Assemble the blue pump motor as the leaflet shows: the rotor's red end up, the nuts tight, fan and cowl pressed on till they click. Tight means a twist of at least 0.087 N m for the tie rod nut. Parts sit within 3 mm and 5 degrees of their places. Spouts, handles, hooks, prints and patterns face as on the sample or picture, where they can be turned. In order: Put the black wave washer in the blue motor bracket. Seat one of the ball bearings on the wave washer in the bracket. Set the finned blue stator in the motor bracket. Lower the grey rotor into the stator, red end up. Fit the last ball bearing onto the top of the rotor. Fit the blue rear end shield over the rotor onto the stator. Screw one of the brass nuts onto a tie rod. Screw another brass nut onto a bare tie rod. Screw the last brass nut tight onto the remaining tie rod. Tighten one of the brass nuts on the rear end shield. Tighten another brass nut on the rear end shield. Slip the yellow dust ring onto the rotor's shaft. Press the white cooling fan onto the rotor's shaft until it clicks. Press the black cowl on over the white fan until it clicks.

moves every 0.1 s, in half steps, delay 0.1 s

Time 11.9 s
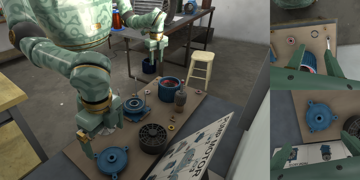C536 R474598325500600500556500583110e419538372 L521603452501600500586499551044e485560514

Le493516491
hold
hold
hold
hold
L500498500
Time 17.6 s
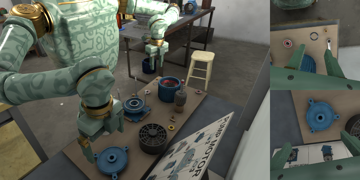C536 R474601325500600500556500583110e404556340 L521610451500600501586499552044e549555518

R500536500e499528488 L498538501e512528496
R500534500e497526487 L500536500e512526496
R500526500e497522487 L500528500e514520495
R498516501e496514488 L498516501499500498500e514510495
Re497500492 Le509498498
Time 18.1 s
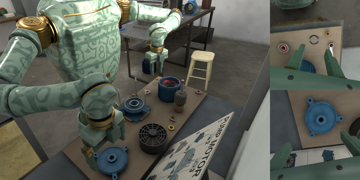C536 R474610325500600500556500583110e403563337 L521619451501600500586499551044e552562517

hold
R498498501
hold
hold
L500496500500502500500
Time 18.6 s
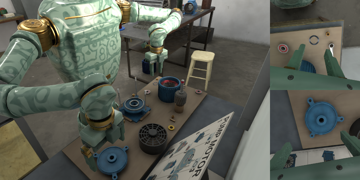C536 R474610325500600500556500583110e403563336 L521619452501600500586499552044e553561516

L500490500
L498494501500506500500
L498506501500512500500
L500520500498516501500
L499532498498518501500
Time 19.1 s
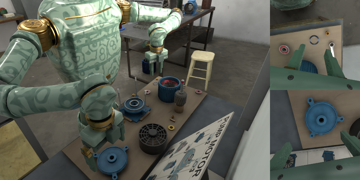C536 R474610325500600500556500583110e403563336 L521619451501600500589499546044e553561516

L498542501500516500500
L498544501500512500500
L498532501500508500500
L498520501
hold
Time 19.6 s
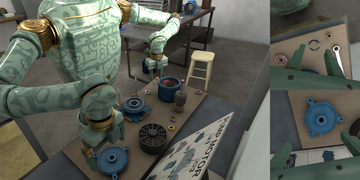C536 R474610325500600500556500583110e403563336 L521629451500600500594500535044e552568517

hold
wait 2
L499506498
L499514498
L499522498
L499524498
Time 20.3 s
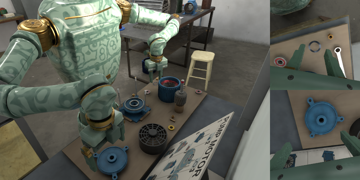C536 R474610325500600500556500583110e403563336 L521631451500600500594500535044e551569517

L497522500
L498514501
L500508500499500498500
hold
hold
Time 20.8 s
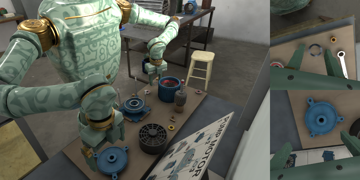C536 R474610325500600500556500583110e403563336 L520635451501600499593499536044e550572517

hold
L500502503500500500483
hold
hold
hold
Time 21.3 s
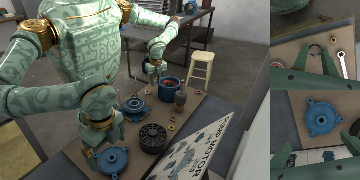C536 R474610325500600500556500583110e403563336 L520635451501600499594499535030e550572517

hold
L500502500500500500496
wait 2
L500492500
L498480501
L498460501
L499438498
L497418492
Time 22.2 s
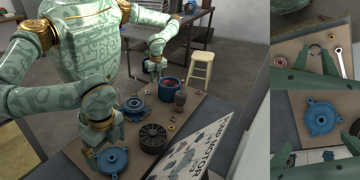C536 R474610325500600500556500583110e403563336 L520629451501600499593499536030e551570517

L493406485
L486402473
L478404459
L469416441
L461430427
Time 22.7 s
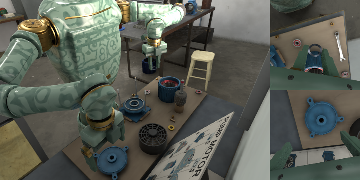C536 R474610325500600500556500583110e403563336 L517605444501600499593499535030e555554508

L456446418e487462396
L452460413
L451468408
L452476406
L451486404e456492405
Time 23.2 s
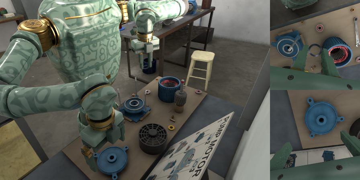C536 R474610325500600500556500583110e403563336 L505592421501600500594499535030e550542480

L450500407e453508410
L456524418
L463548430
L474572447
L483588465
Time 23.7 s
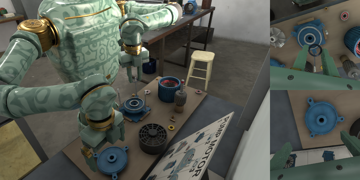C536 R474610325500600500556500583110e403563336 L493598399501600500593499536030e538544457

L492586483e488572491
L498572494
L500552500
L500532503
L500514503
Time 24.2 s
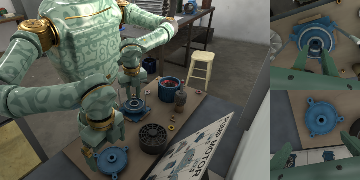C536 R474610325500600500556500583110e403563336 L491616395501600499594500535030e534559454

hold
L500500500
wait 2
L498508501
L501518502
L501522502
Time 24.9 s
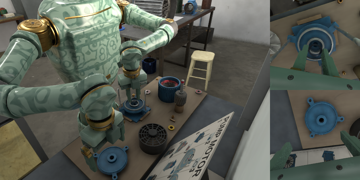C536 R474610325500600500556500583110e403563336 L491619395501600499594500535030e534561454

L500520500
L498512501
hold
hold
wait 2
L500498500500500500510
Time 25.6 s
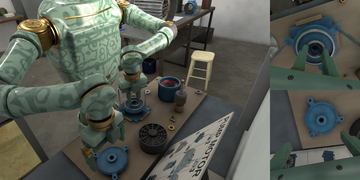C536 R474610325500600500556500583110e403563336 L491622395501600499594500535030e533564454

L500498500500500500508
hold
hold
hold
hold
L498492501500500500507
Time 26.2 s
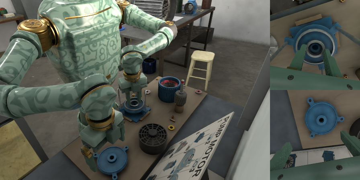C536 R474610325500600500556500583110e403563336 L491622395501600499594500535038e533563454

L498480501
L500462503
L502446503
L503428508
L505414514e513444507
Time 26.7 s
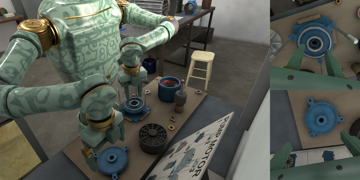C536 R474610325500600500556500583110e403563336 L491613396501600499594500535045e534558454

L511412527500498500500
L518420542500496500500
L528438559500496500500
L534460573501496502500
L537486583501494502500e543490575
